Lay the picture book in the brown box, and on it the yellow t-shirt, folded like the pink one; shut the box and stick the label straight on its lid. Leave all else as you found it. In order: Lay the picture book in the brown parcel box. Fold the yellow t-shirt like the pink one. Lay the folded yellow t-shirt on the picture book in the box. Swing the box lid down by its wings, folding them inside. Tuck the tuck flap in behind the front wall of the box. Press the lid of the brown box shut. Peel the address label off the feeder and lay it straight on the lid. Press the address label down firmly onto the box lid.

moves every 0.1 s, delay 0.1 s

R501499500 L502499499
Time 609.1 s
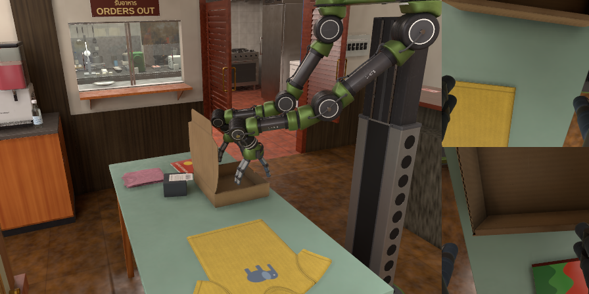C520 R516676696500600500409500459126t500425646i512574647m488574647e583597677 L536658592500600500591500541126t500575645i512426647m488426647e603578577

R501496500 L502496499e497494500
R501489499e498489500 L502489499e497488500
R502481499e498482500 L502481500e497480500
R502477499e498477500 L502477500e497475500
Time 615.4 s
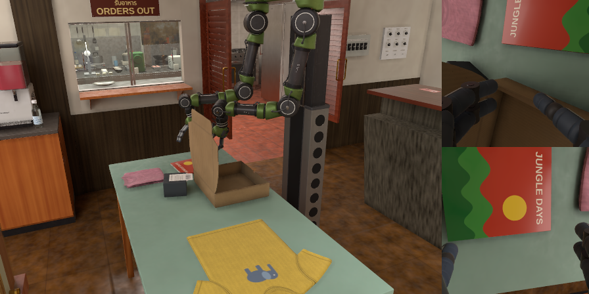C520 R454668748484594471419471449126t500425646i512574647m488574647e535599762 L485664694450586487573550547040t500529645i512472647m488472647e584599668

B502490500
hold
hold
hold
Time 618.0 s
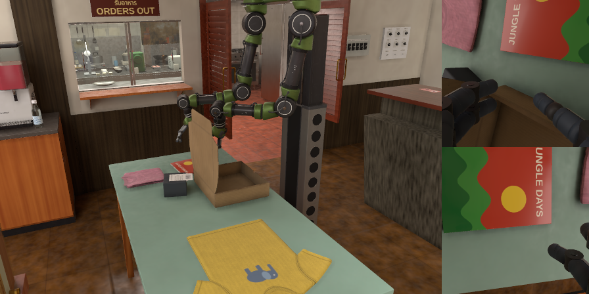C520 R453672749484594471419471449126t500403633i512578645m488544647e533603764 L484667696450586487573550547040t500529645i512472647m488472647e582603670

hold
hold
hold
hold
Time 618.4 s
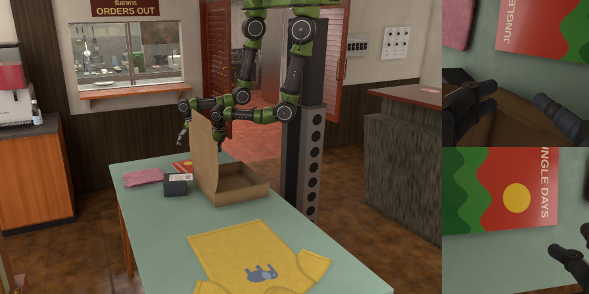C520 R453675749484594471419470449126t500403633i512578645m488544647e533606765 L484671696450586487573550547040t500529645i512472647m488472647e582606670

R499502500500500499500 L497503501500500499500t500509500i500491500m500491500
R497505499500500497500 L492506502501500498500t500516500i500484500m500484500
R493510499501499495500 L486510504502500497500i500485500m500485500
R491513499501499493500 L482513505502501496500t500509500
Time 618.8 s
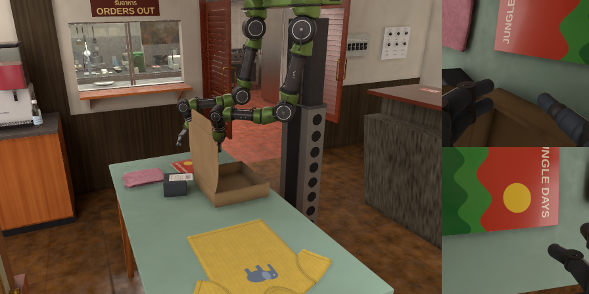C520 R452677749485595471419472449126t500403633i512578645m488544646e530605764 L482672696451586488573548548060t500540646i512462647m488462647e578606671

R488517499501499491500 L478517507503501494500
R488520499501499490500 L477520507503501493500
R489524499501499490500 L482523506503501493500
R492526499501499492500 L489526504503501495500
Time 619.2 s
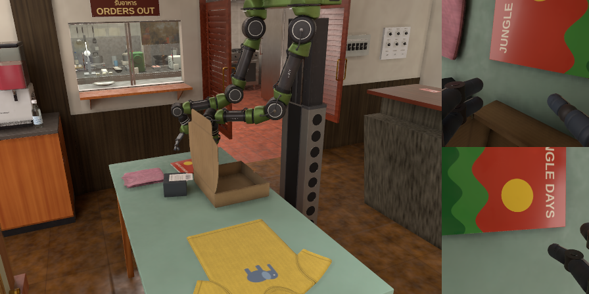C520 R448684748498596472417483448126t500403633i512578645m488544646e516601763 L474680699458590491578541548072t500545646i512456647m488456647e565602674

R496527498501499495500 L496527503502500497500
R499525498 L499526502
R501522497 L501522501
R501517498500500500500 L502517500
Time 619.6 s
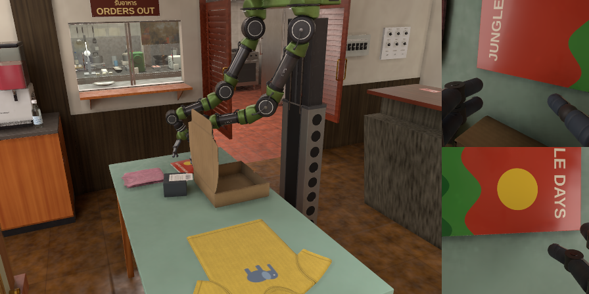C520 R446693748502596473416487447126t500403633i512578645m488544646e506596762 L472688700461592493579537549072t500545646i512456647m488456647e559599675

R501510498 L502511499
hold
hold
hold
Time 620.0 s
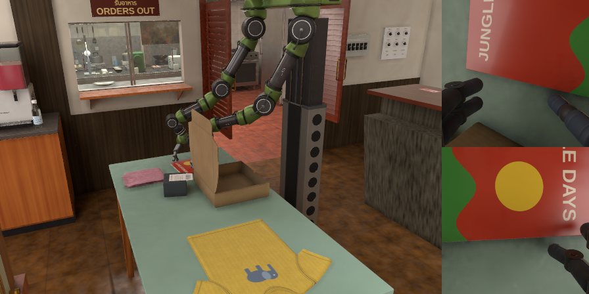C520 R446696747503596473416487447126t500403633i512578645m488544646e503595761 L472692700461592493579538549072t500545646i512456647m488456647e557599676

hold
R502499500
hold
L501500500
R501500499
R501500499 L501500500
R501500499 L501500500
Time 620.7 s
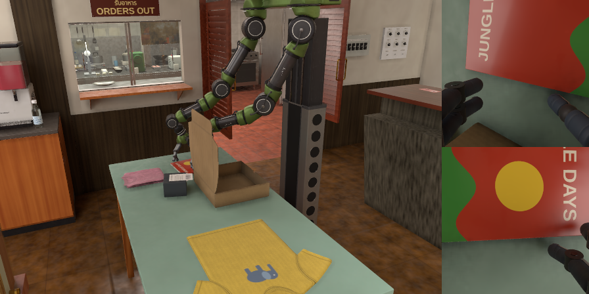C520 R446697747503596473416487447126t500403633i512578645m488544646e503595761 L472692700461592493579538549072t500545646i512456647m488456647e557599676

hold
R501500499 L501500499
L501500499
R502500499 L501501499
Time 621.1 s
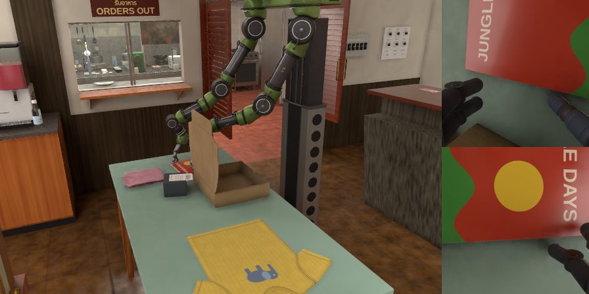C520 R446697747502596473416487447126t500403633i512578645m488544646e502594761 L472692700461592493579538549072t500545646i512456647m488456647e557598676

R502500500
R502501500
L501500500
R502500499
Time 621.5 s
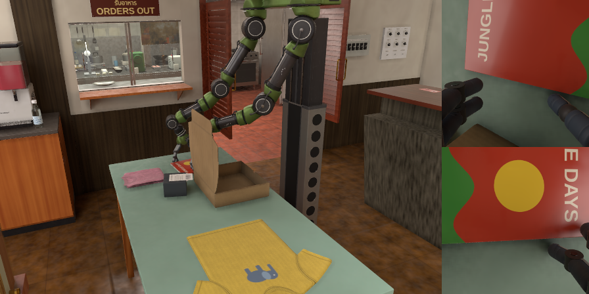C520 R446698747503596473416487447126t500403633i512578645m488544646e502594761 L472693700461592493579538549072t500545646i512456647m488456647e557598676

R501500499
Rt500499499
R501500499 L501500499
hold
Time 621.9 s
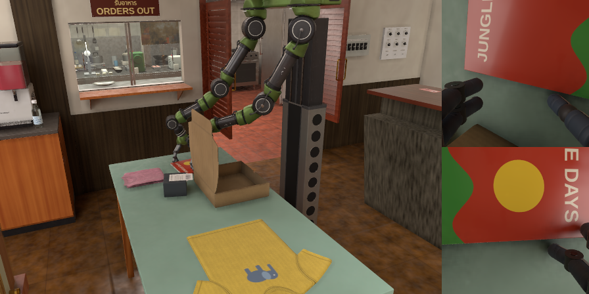C520 R446698747502596473416487447126t500402632i512578645m488544646e502594761 L472693700461592493579537549072t500545645i512456647m488456647e556598676

Rt500502502m500501501 L500500499500500500500
Rt500505505m500502501
Rt500508506 Lt500501500
Rm500503501
Rt500503502m500502500
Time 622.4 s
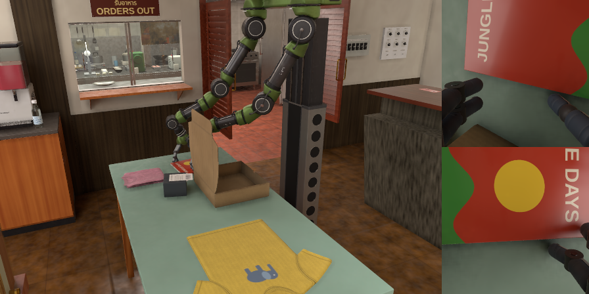C520 R446698747503596473416488447126t500406635i512578645m488545647e502594761 L472693700461592493579537549072t500545645i512456647m488456647e556598676

L501500500
R501501498m500500499
R502500497 L500501502
R504500495 L499501504
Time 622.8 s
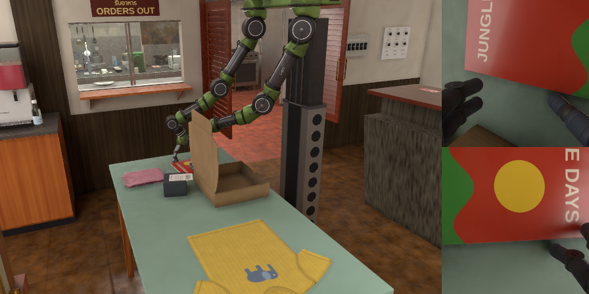C520 R446698747503596474416488447126t500405634i512578645m488545646e501594761 L472693700461592493579537549072t500545645i512456647m488456647e556598676

R504500494m500499500 L498501505
R504500494 L498501505
R501499500500500500500 L501499500500500500500
Rm500498501
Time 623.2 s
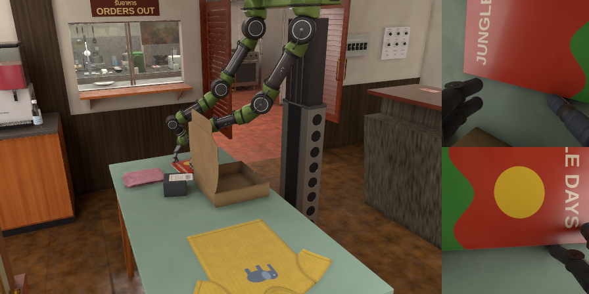C520 R447698746503596474416488446126t500406634i512578645m488545646e502594760 L471693701462592493579537549071t500545645i512456647m488456647e554597677

hold
Rm500497501 Lt500502500
Rm500497500
hold
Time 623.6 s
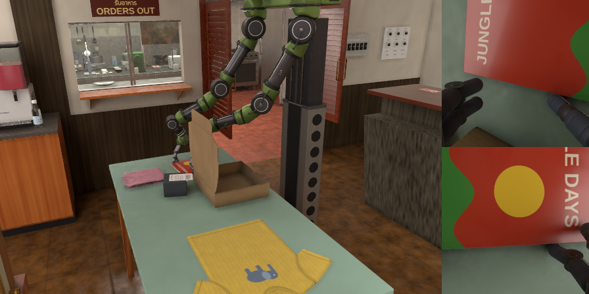C520 R447698746503596474416488446126t500406635i512578645m488544647e502594760 L472693700462592493579537549072t500545645i512456647m488456647e555597676

R502500499m500497499 L501500501
R503499497m500498499 L500500502
R504499495m500500499 L499500504
R505499494m500502500 L498500505
R505499494m500504500 L498500505
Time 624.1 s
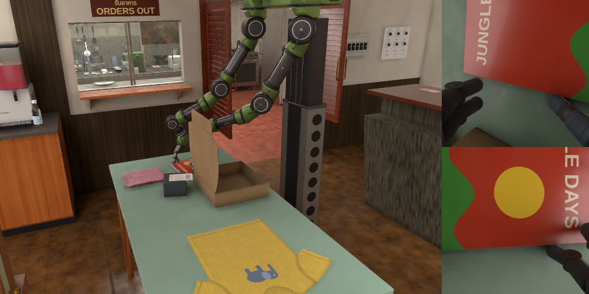C520 R447698746503597474416488446126t500406635i512578645m488542646e503594760 L471693701462592493579536549072t500545645i512456647m488456647e554597677

R504499495m500506501 Lt500503501
Rm500508501
R504500496m500509501 L498499503
Rm500510501
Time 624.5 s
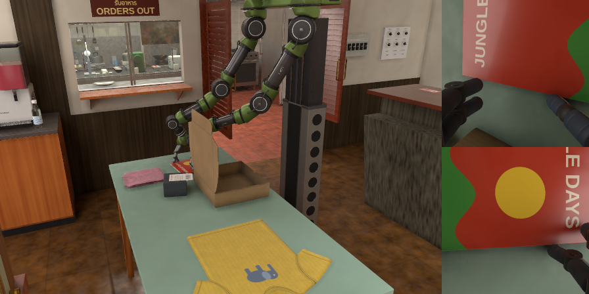C520 R447697745503597474417488446126t500407636i512578645m488546647e503594760 L472693701463593493580536547071t500544646i512456647m488456647e553596677

Rm500510500 Lt500504500
Lt500504500
R504500496 Lt500505500
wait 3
Lt500505500
hold
L499500503
hold
Lt500505500
hold
hold
R504499496 L499499503
R504494496e500494499 L499494503e498493501
R504486496e500486499 L499486503t500505500e498485501
R503479496m500495499e499478499 L498478503t500504500e498477501
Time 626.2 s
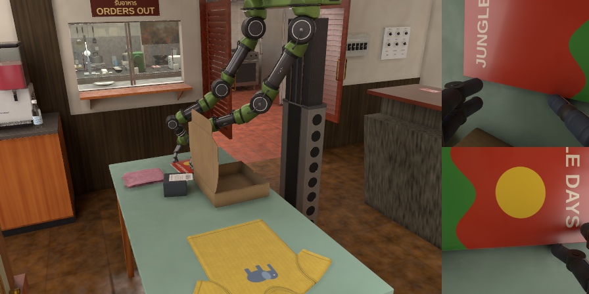C520 R447696745503597474417488445126t500407635i512578645m488550647e503593760 L471692701463592493580536547075t500548646i512456647m488456647e554595677

R503477496m500490499e498476499 L499476503e498476501
R504482497m500488499e498481499 L499480503t500500499e497481501
R503490497 Lt500499500
Rm500501500
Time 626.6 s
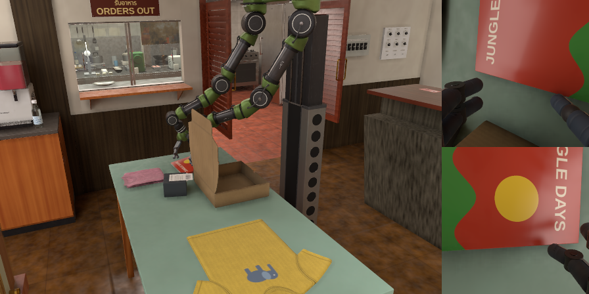C520 R447690745503596474417488445126t500405634i512578645m488541646e503587760 L471686701462592493580537548075t500548645i512456647m488456647e553589677

R501500500500500500500m500504500 L501500499500500500500t500500501
R501500500 Lt500500499
Rm500503500 Lt500500499
Lt500499500
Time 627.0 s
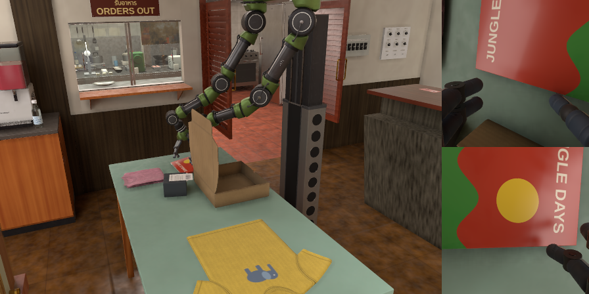C520 R448690745504596474418488444126t500407635i512578645m488543646e503587760 L471686701462592492580537547074t500547645i512456647m488456647e553588677

Lt500499500
Rt500518509i500493502m500526501 L502498500
R501498499t500518510i500496502m500526501 L506492501499500500500t500499500
R501497499 L510485503498501501500
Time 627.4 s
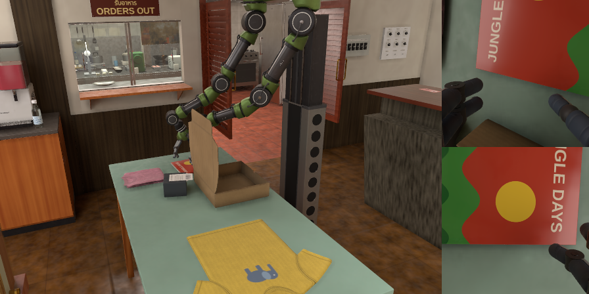C520 R448690745503596474417488445126t500416641i512575646m488557648e503587760 L471685701462592492580537548073t500546645i512456647m488456647e554589677

R501496499m500511498 L516477504497501501500
R503495499m500506499 L520470505496502502500
R503495499 L525464504495502502500
R504495498 L528460503493503502500
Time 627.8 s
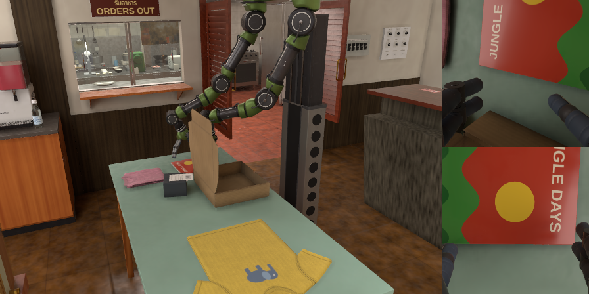C520 R448689745503596474417488445126t500425646i512574647m488574647e504587760 L477676703460591489580540544072t500546645i512456647m488456647e565594676

R505496497 L530459499492503502500
R506496494501500500500 L531462494491503502500
R508497490504502500500 L532469484493502502500
R510498486506504500500 L532476475495501502500
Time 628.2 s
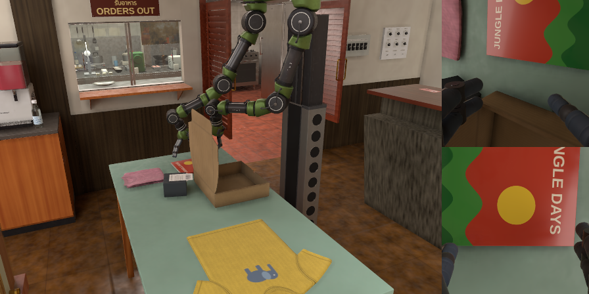C520 R449688743503597475417489445126t500425646i512574647m488574647e507589759 L487663701458589482581546537072t500546645i512456647m488456647e577597673

R514500483508505499500 L530482466498500502500
R515500481508505499500 L529487461499500502500
R515500480508505499500 L527490457
R515500480507505500500 L527493457499500501500
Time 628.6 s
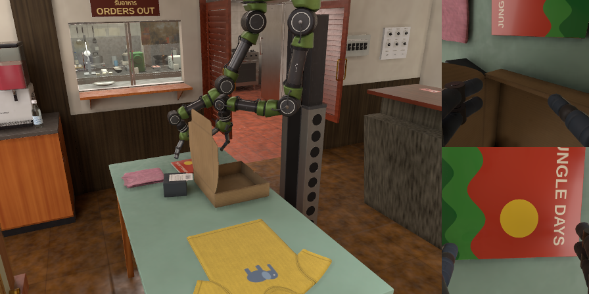C520 R454688737503599484414495449126t500425646i512574647m488574647e510590756 L497658689456588481580548536072t500546645i512456647m488456647e591599667

R514501481507504500500 L526494456499500501500
R513501483507504500500 L526496456
R511502486506504500500 L525497456499500501500
R509502488505503500500 L524499456
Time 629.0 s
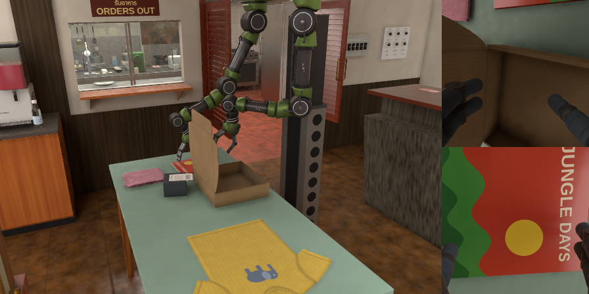C520 R457689732503600492412498453126t500425646i512574647m488574647e512590753 L505656676455587481579549536072t500546645i512456647m488456647e603599665

R508503490 L524499455
R507504491503501501500 L524500455
R506506492 L524500455
R505507493503501501500 L523500456
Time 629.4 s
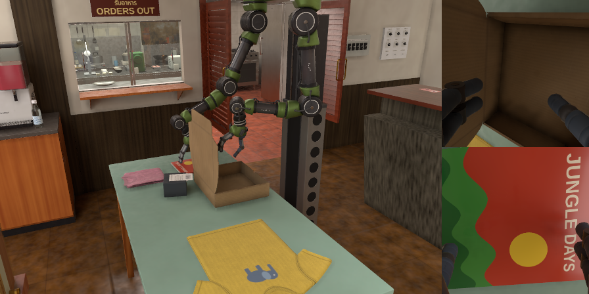C520 R460690729502600496411500455126t500425646i512574647m488574647e512590750 L513656660454587481579550536072t500546645i512456647m488456647e612598666

R505507494502501501500 L521500458
R504507496502501501500 L519500462
R503506498502500501500 L516500469
R501504499 L512500476499499500500
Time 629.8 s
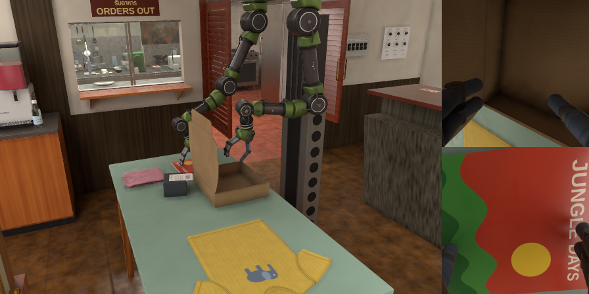C520 R461693727501600499410500456126t500425646i512574647m488574647e510589748 L520656646454587481579550536072t500546645i512456647m488456647e616597671

R501502500501500501500 L507499486
hold
R501500500
hold
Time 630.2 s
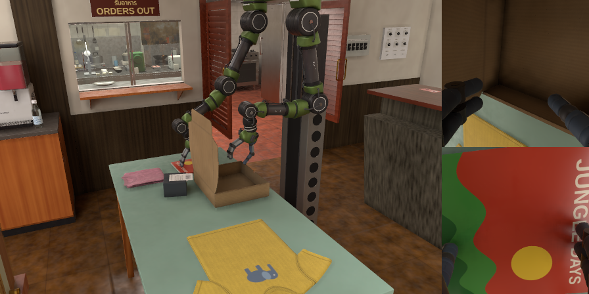C520 R461694727500600500410500456126t500425646i512574647m488574647e510588748 L522656641454587480579550536072t500546645i512456647m488456647e616597672

hold
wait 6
R501501501
R501502501
R501503500
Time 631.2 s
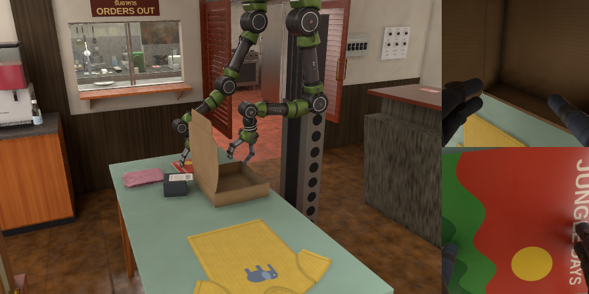C520 R461695727500600500410500456126t500425646i512574647m488574647e509588748 L522656641454587480579550536072t500546645i512456647m488456647e616597672

R501504500
R501504500
R501504500
R501504501
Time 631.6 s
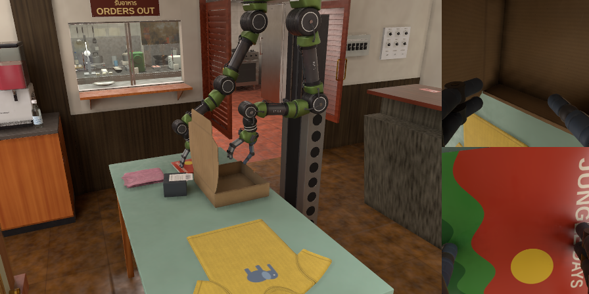C520 R461695726499600500410500456126t500424645i512575647m488574647e508587747 L522656641454587480579550536072t500546645i512456647m488456647e616597672

Ri500499500 L500500501
R502503501
hold
R502502501i500499500
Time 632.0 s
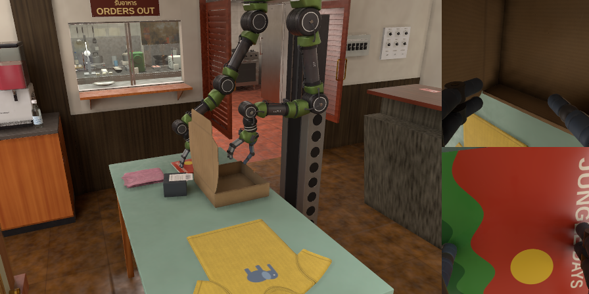C520 R461696726500600500410500456126t500424645i512574646m488574647e507587747 L522656641454587480579550536072t500546645i512456647m488456647e616597672

R503502502
R505502503500498500500
R508502504500495500500
R512502505500492500500
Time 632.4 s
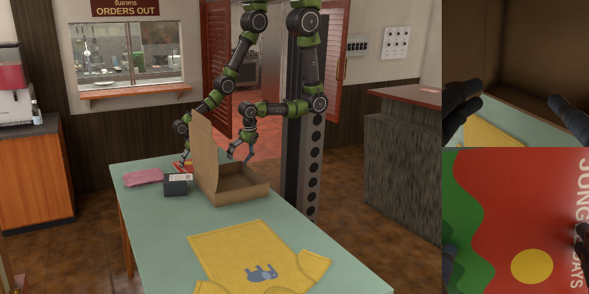C520 R462696727500600500412500453126t500425645i512575646m488575646e509588747 L522656641455587480579550536072t500546645i512456647m488456647e616597672

R515503506500490500500t500502501i500498501
R518503508500488500500m500498501
R519503509500486500500t500501500
R520503510500485500500m500497501
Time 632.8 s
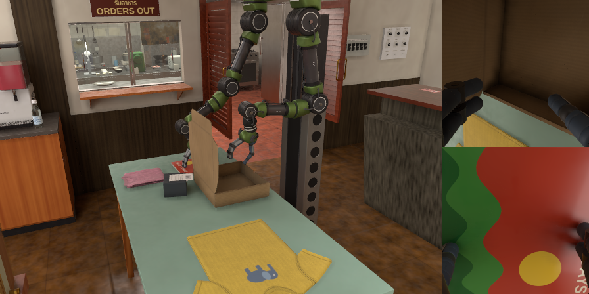C520 R467695729500600500419500442126t500426646i512575646m488576646e516591750 L522656641454587480579550536072t500546645i512456647m488456647e616597672

R521503510500485500500i500497501
R521503509500485500500t500499500
R521503509500485500500m500497501
R520504509500485500500t500499500
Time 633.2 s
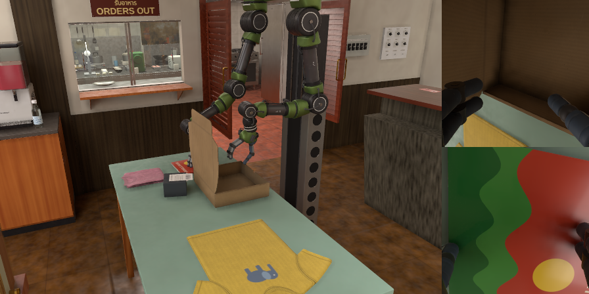C520 R472695731500600500429500430126t500425646i512574646m488575646e525595753 L522656641454587480579550536072t500546645i512456647m488456647e616597672

R521504510500485500500i500497502m500497501
R520503510500485500500
R521502509501485499500m500495502
R520503509501485499500i500494502
